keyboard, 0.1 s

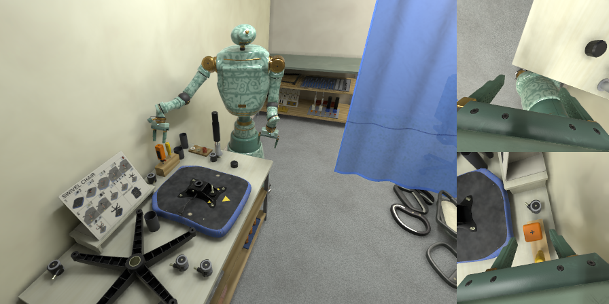R -500 849 1401, -17 90 -39, -92 0 40, 66. L 225 966 1479, -15 99 3, -96 -15 23, 110. Base. Camera 1745, -3 57 82, 100 5 0

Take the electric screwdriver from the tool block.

R> a2 f17 s5
